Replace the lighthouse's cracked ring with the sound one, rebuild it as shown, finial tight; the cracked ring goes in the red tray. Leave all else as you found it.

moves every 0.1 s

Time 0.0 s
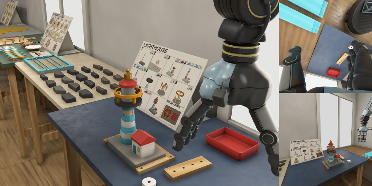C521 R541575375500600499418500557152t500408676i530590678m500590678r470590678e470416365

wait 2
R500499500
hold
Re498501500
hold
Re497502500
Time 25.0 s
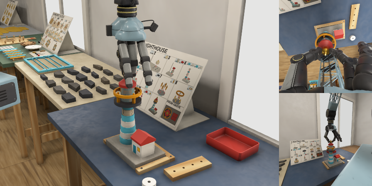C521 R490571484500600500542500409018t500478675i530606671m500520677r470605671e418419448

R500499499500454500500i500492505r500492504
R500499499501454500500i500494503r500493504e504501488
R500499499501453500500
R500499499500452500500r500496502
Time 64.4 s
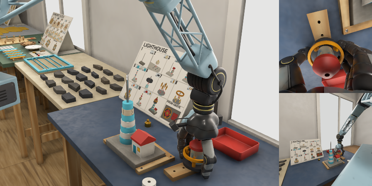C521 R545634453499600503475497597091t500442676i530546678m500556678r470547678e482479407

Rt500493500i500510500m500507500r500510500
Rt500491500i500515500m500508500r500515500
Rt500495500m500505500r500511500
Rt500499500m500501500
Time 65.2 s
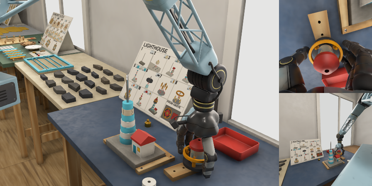C521 R545631453499600503475497597102t500436676i530561678m500562678r470561678e481478407

R499478500
R500480500
R500486500
R500493500
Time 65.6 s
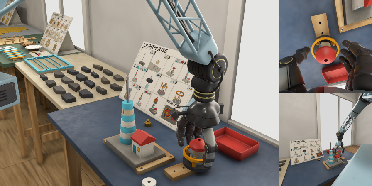C521 R545624453499600503475497597102t500436676i530561678m500562678r470561678e478473407

hold
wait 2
Rt500499501i500504500m500501501r500504500
Rt500491502i500514500m500508501r500515499
Rt500485503i500540493m500518502r500540493
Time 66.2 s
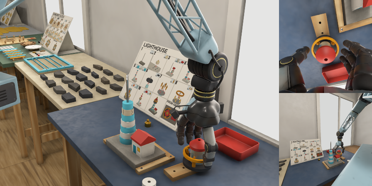C521 R545624453499600503475497597108t500434677i530567678m500564679r470566678e478473407

Rt500477501i500554482m500524500r500549486
Rt500480498i500538485m500519498r500538485
Rt500486497i500520488m500510498r500521488
Ri500509493r500511492
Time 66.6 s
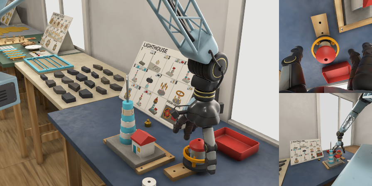C521 R545624453499600503475497597152t500411677i530617663m500589678r470616663e478473407

Ri500508494r500508494
Ri500505496r500505496
R498496500501502500500t500504500m500496500
R494490499501505498500t500508500m500493500r500501499
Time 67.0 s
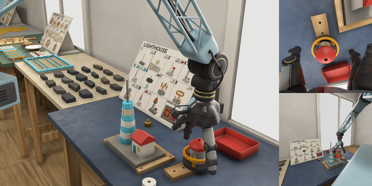C521 R545624453499600504476496597152t500408676i530624657m500589678r470624658e478472406

R488480499501509496500t500510500m500490500
R481469499501514494500t500510500m500490500
R475461502501519492500t500510500m500490500e465451511
R469458504500521492500t500508500m500490500e460451509
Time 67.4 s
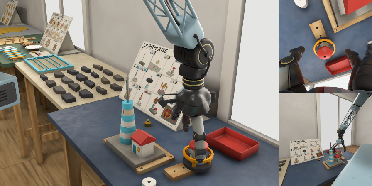C521 R538613453508600504494496600131t500421676i530624657m500576678r470625657e468457409

R467460508500521492500t500506500m500490500e460455510
R467464511499520492500t500506500m500489500e462459515
R467468514499519492500t500507500m500489500e464463522
R467472517498518493500t500508500m500489500e465465535
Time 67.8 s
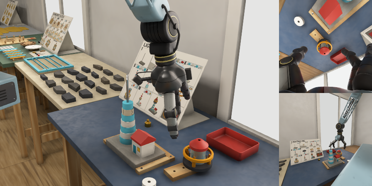C521 R525597457521598500522496597110t500429677i530625657m500562678r470625657e451439416

R467475519498518494500t500508500m500489500e464467547
R467479521497518494500t500508500m500489500e467472546
R468484521496517494500t500508500m500489500e472480540
R469487521496516495500t500509500m500489500e477485536
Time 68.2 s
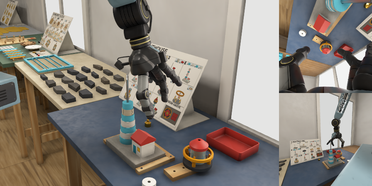C521 R512588465529595490545495589088t500437677i530625657m500549678r470625657e438428434

R470492523496516495500t500509500m500489500e482489535
R469495525496516495500t500509500m500495500e489494533
R469500526495516495500t500509499m500495499e495498532
R469506527495517495500t500509499m500496499e504504533
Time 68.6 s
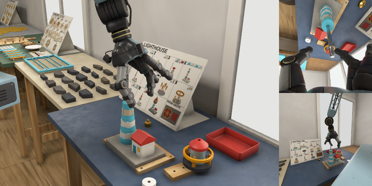C521 R499586474533592478564495577069t500447676i530625657m500540678r470625657e432424447

R470512528494517495500t500510500m500497500e513511535
R476514524495515496500t500511500
R483512517496511498500t500504499i500499501m500492499r500499501
R491507509498506499500t500501500i500501500m500500501r500499500
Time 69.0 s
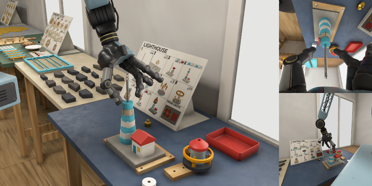C521 R490590484533588465578495562054t500458676i530624657m500535678r470625657e437429460

Rt500502500m500501500r500500499
Rt500503500m500504500r500501499
Rt500504500m500501500
hold
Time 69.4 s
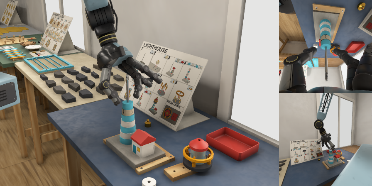C521 R489591484532588464579496561054t500460676i530624657m500537678r470625656e438430461

R500504501
R501509501
R501512501
R501512500
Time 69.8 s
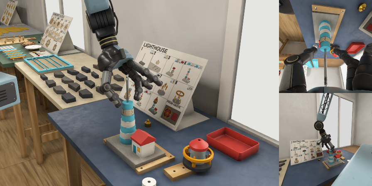C521 R489594485532588464579496561052t500461676i530624658m500536678r470625657e440431463

R500507500
R500503500
hold
Rm500499500
Rt500504500m500496500
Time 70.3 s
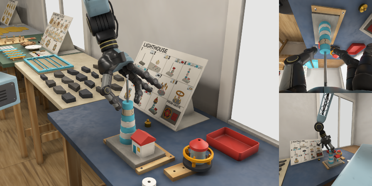C521 R489596485532588464579496561052t500461676i530624658m500536678r470625657e442432464

Rt500505500m500495500
Rt500505500m500495500
Rt500505500m500495500
Rt500505500m500495500
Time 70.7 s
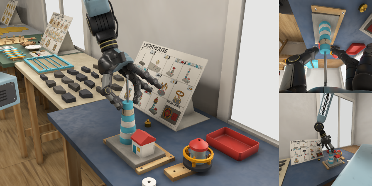C521 R489596485532588464579496561041t500466676i530624658m500530678r470625657e442432464

Rt500505500m500495500
Rt500505500m500495500
Rt500505500m500495500
Rt500502500i500499500m500496499r500499501
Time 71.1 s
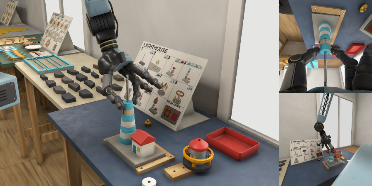C521 R489596485532588464579496561032t500471676i530624658m500526679r470625657e442432464

Rt500502499i500497503m500495498r500494505
Ri500496503r500493506
Ri500497502r500493506
Ri500497502m500497499r500493505
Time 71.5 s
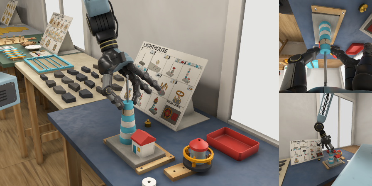C521 R489596485532588464579496561032t500470676i530618662m500526678r470618663e442432464

Ri500494504r500493505
Ri500493505
R500494500
R500485500
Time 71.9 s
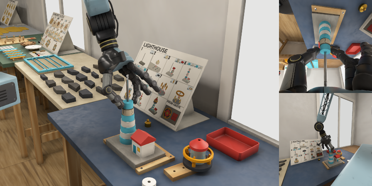C521 R489595485532588464579496561033t500470676i530611667m500526678r470612667e441432463

R500473500
R500463500
R500458500e467480482
R500457500
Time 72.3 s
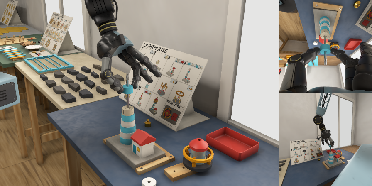C521 R489580485533588465579495561033t500470676i530611668m500526678r470612667e430425458

R500457500
R500457501t500503499m500496499r500499501
R497463504
R492473508
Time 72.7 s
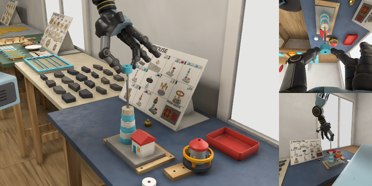C521 R488564486533588465579495561032t500471676i530611668m500526678r470611668e415418453

R485491515
R478508520
R478521520
R484526516e524510513
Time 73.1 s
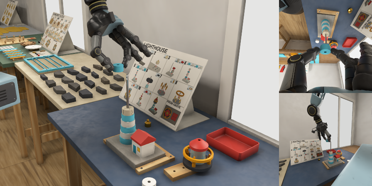C521 R480567493533588464579495561032t500471676i530611668m500526678r470611668e414418456

R488534514e533514516
R488544514e540520522
R487551516
R487553517
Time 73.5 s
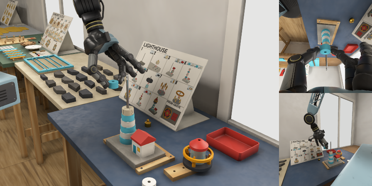C521 R476585499532587464579496561032t500471676i530611668m500526678r470611668e430426465

R487554516500500500500
R487554516e538536538
R487553517e535538538
R487553516e531540539
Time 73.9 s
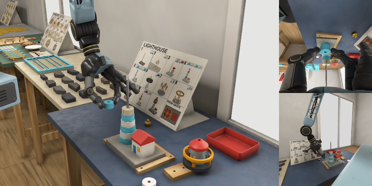C521 R471608506532587463579496561032t500471676i530611668m500526678r470611668e445440481

R488552515e526540539
R489550513e523541537
R493544509e519536530
R496537505
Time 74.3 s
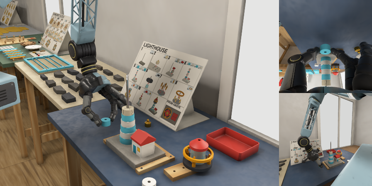C521 R467627511532587463579496561032t500471676i530611668m500526678r470611668e455457496

R498528501
R499518500
R500509500t500501500m500498500
R500504500t500499500m500501500
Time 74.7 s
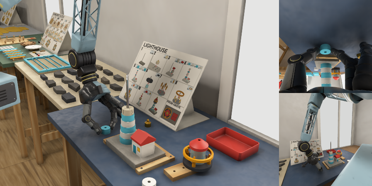C521 R467634511532587464579496561033t500470676i530611668m500527678r470611668e458464501

hold
Rt500499500m500501500
Rt500498500m500501500
Rt500497500m500502500
Rt500493500i500502498m500506500r500502498
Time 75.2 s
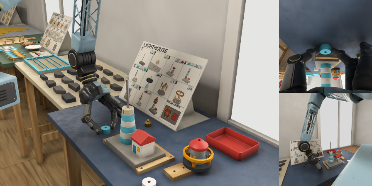C521 R467634511532588464579496561036t500469676i530611668m500528678r470611668e458464501

Rt500490500i500508494m500507500r500508494
Rt500490500i500511492r500511492
Rt500492500r500510492
Ri500506495r500506495
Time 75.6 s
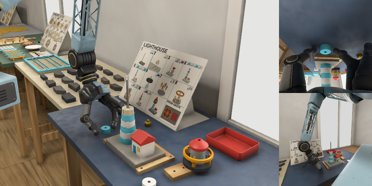C521 R467634511532588464579496561052t500460675i530621660m500535678r470621660e458464501

R500495500
R501488500t500499501i500503498r500502498
R502477498t500503501e493481485
R503468495t500502500m500503500e490473478
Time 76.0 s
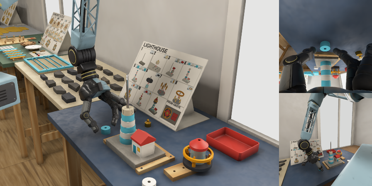C521 R467630511532588464579496561054t500458676i530625657m500535678r470624658e456460499

R508460490e486466470
R512456485
R516456481
R518457478
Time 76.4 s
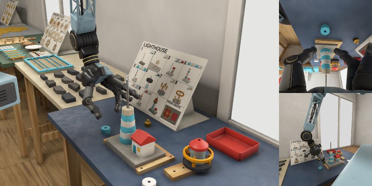C521 R471613505533588465579495561055t500459676i530625657m500538678r470624657e449445485

R520460477
R521465476e483474464
R521473476
R522480476
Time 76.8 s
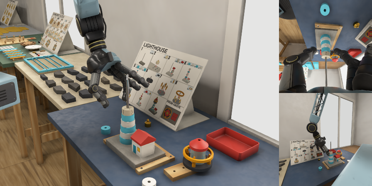C521 R479598496532588464579496561055t500459676i530625657m500538678r470624657e442434471

R522488476
R523493475
R519504480
R512514488e514509498
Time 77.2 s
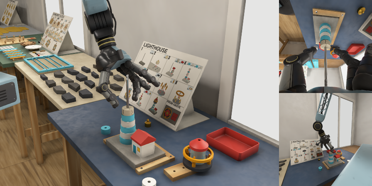C521 R488595486532588464579496561055t500459676i530625657m500538678r470624657e441432465

R504518495e517512503
R501515498
R500508500
hold
